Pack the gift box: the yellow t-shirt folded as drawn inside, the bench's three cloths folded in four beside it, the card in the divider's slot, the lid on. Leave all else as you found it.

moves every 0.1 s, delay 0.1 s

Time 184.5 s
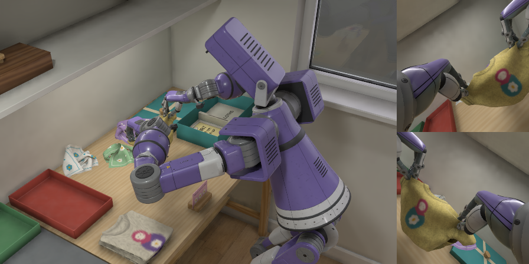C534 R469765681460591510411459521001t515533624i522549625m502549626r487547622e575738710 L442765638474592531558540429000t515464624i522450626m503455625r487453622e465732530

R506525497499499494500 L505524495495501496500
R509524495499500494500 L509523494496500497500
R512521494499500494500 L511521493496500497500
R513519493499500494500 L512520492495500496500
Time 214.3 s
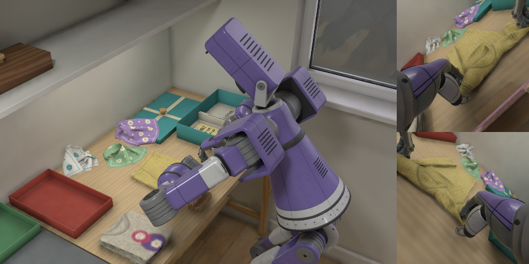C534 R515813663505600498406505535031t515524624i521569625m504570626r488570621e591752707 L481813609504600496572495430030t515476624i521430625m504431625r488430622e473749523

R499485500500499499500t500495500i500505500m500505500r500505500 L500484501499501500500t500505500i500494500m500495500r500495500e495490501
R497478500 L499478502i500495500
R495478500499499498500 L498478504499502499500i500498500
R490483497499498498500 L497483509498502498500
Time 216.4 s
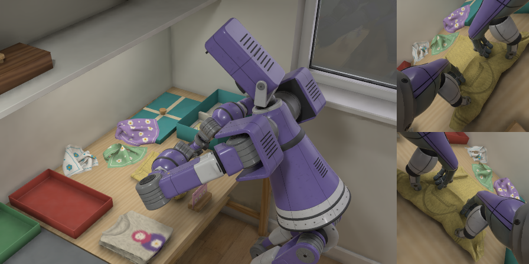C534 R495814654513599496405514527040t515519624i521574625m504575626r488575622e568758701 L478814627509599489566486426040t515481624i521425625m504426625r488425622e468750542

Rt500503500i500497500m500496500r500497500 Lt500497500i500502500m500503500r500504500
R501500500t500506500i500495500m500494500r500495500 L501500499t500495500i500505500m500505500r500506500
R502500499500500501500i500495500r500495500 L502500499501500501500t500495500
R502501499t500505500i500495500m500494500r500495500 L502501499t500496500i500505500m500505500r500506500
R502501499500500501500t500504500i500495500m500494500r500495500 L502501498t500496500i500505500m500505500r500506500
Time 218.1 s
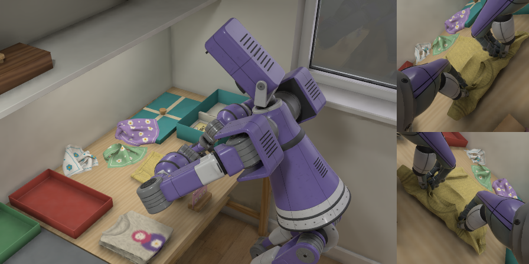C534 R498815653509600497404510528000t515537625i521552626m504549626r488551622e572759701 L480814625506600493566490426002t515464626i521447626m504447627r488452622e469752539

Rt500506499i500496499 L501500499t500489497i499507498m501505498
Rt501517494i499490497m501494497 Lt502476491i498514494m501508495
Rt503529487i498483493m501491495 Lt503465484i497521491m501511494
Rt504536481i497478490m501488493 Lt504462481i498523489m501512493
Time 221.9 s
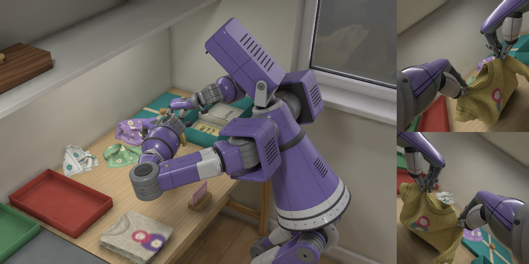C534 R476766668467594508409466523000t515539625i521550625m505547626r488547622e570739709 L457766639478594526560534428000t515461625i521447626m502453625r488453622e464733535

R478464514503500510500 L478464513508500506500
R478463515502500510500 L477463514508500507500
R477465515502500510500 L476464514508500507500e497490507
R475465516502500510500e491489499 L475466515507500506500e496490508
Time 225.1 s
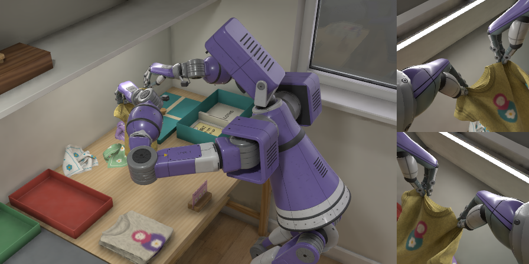C534 R450731684441579514423439519000t515538625i521550625m505547626r488547622e561730708 L432731655460579547550562439000t515460625i521446627m502453625r488453622e461725543

hold
hold
hold
hold
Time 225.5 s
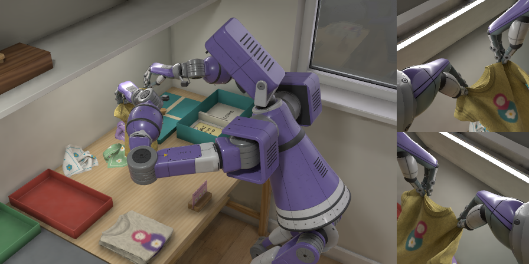C534 R450731684441579514423439519000t515538625i521550625m505547626r488547622e561730708 L432731655460579547550562439000t515460625i521446627m502453625r488453622e461725543

hold
hold
hold
hold
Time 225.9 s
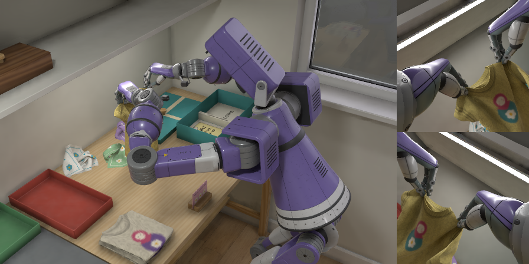C534 R450731684441579514423439519000t515538625i521550625m505547626r488547622e561730708 L432731655460579547550562439000t515460625i521446627m502453625r488453622e461725543

hold
hold
hold
hold
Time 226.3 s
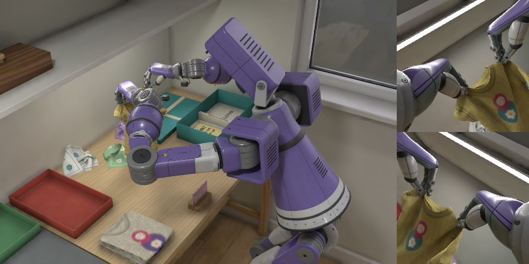C534 R450731684441579514423439519000t515538625i521550625m505547626r488547622e561730708 L432731655460579547550562439000t515460625i521446627m502453625r488453622e461725543

R498501502500498500500 L499500501
R496501503500494499500 L497500502
R495502504500490498500 L494501504499500499500
R493501506500488497500 L493502505
R492501507500486497500 L492502505498500499500
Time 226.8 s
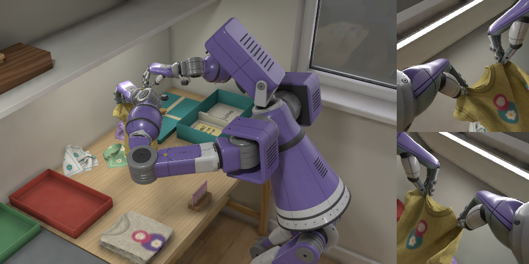C534 R449732684441580510421440513000t515538625i521549625m505547626r488547622e562729709 L431731655461579547551561439000t515460625i521446627m502453625r488453622e461725544

R492501506500486497500 L492502504
R492501506500486497500 L492501504499500499500
R492502506500486497500 L492501505499500499500
R492502506500486497500 L492501505499500499500
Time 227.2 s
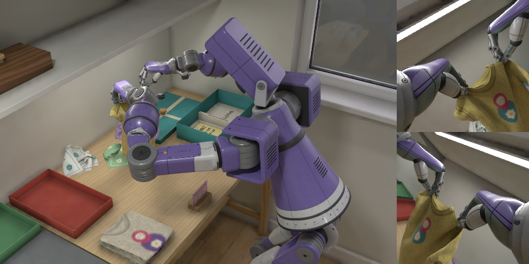C534 R446732686444583499417444497000t515538625i521549625m505547626r488547622e562725709 L427732657462581545552559438000t515460625i521446627m502453625r488453622e461724546

R492502507500486497500 L492502505499500499500
R492501506500487497500 L492502505499500499500
R491500505500487497500 L492502505499500499500
R493501503500489497500 L494502503
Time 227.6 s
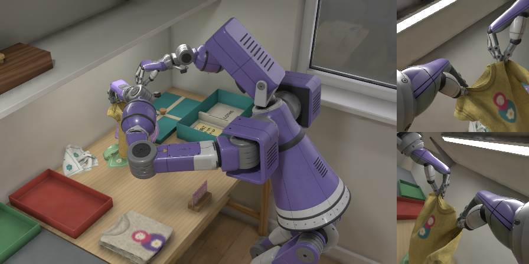C534 R442733689449585488417448480000t515539625i521549625m505547626r488547622e558723708 L424733660463582544553557437000t515460625i521446627m502453625r488453622e460724549

R496501502500492498500 L496501502499500500500
R499501501 L498500501
hold
hold
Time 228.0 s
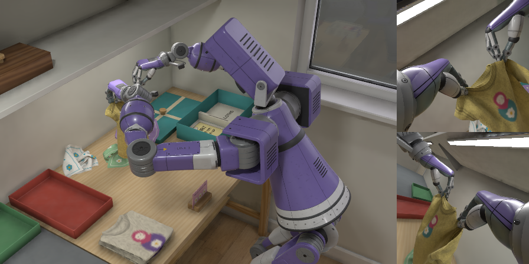C534 R441733690453587482418450471000t515539625i521549625m505547626r488547622e553724705 L422734661464583543553556436000t515460625i521446627m502453625r488453622e460723551

hold
hold
hold
hold
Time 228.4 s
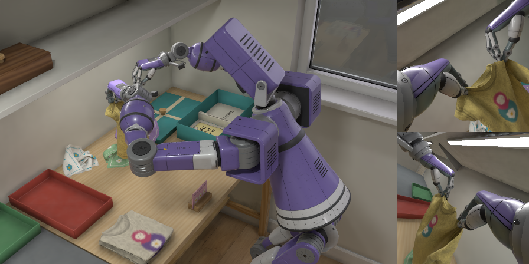C534 R441733690453587483418450471000t515539625i521549625m505547626r488547622e553724705 L422733661464583543553556436000t515460625i521446627m502453625r488453622e460723551

hold
hold
hold
hold
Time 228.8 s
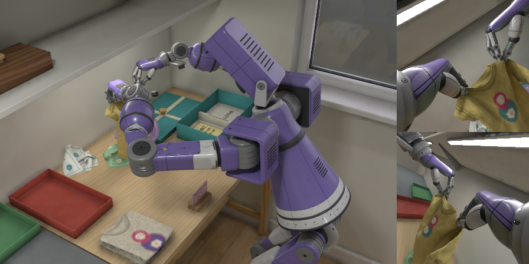C534 R441733690453587483418450471000t515539625i521549625m505547626r488547622e553724705 L422733661464583543553556436000t515460625i521446627m502453625r488453622e460723551

hold
R505506497500501500500 L505506497499500499500
R510513494501503499500e515500507 L510514494498500498500
R517522491501505498500e522501510 L516521490497500497500
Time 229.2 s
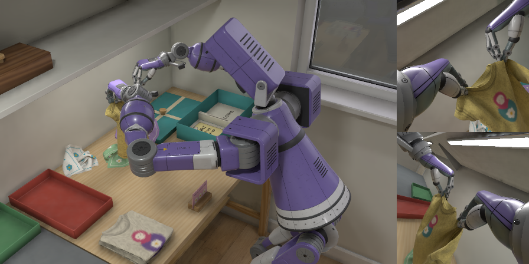C534 R441734689453587483418450472000t515539625i521549625m505547626r488547622e554724706 L423734660464583542553556436000t515460625i521446627m502453625r488453622e460723550

R520525488501506498500e525501510 L519525488496500496500e501504488
R523530485500507498500 L522528486495500496500
R524530484500507497500 L523530485495500496500
R523530483500507496500 L523531485495501496500
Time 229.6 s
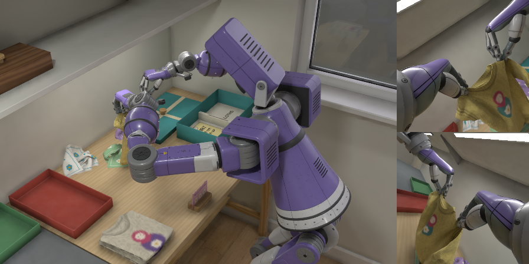C534 R449744685454588488415453478000t515539625i521549625m505547626r488547622e564725710 L430744655468587538556549433000t515460625i521446627m502453625r488453622e461726546

R522530482501506495500 L522531484495501496500
R522531482501506494500 L522530483495501496500
R522530482500506494500 L522530482495502496500
R522530481500506494500 L523531482495502496500e504506486
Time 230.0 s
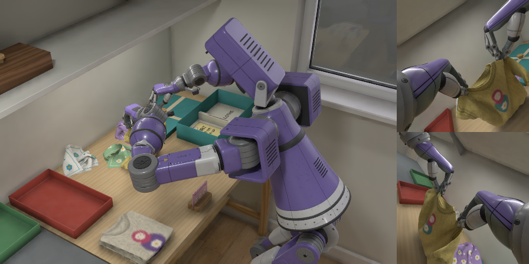C534 R458756679458590493411457485000t515539625i521550625m505547626r488547622e570729711 L439756649473590533557543430000t515460625i521446627m502453625r488453622e462731540

R522529481501506495500 L522530483496502496500
R522529482501506494500 L522529483495502496500
R523530482500506493500 L523529483495502496500
R523529481500505493500 L523529483494502496500
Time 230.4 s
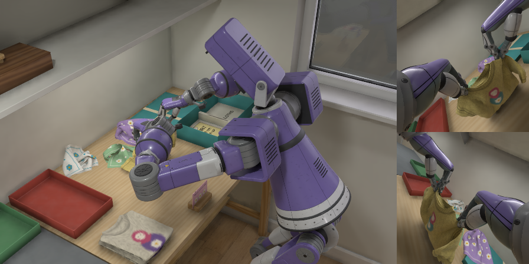C534 R469770670466594497406466494000t515539625i521550625m505547626r488547622e573736711 L450770641479594527557534425000t515460625i521447627m502453625r488453622e464734534

R523529481500505493500e501512497 L524529482494503496500
R523528481500505493500e500511496 L524528482494503496500
R524528482500505493500e499513495 L524528483494503496500
R525530481500505492500e499516494 L525529483494503496500
